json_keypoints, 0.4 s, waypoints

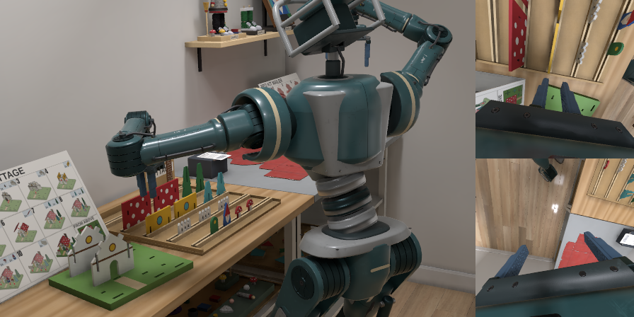R 361 -328 1258, 1 -1 -100, 58 82 0, 110. L 392 375 950, 3 -8 -100, -89 -46 1, 25. Base. Camera -1243 1032 1510, 83 -49 -26, -51 -86 -3
{"right": {"points": [360.4, -327.2, 1377.6, 323.7, -381.0, 1257.6, 398.5, -274.7, 1257.5]}, "left": {"points": [387.9, 384.0, 1069.9, 371.8, 364.3, 950.5, 411.5, 384.8, 950.1]}, "base": [0.0, 0.0, 0.000]}

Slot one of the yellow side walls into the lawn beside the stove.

{"right": {"points": [361.5, -327.2, 1377.5, 324.0, -380.8, 1257.8, 398.6, -274.4, 1257.3]}, "left": {"points": [430.9, 331.9, 1019.5, 411.7, 320.6, 899.5, 450.8, 342.2, 899.5]}, "base": [-0.3, -0.2, 0.000]}
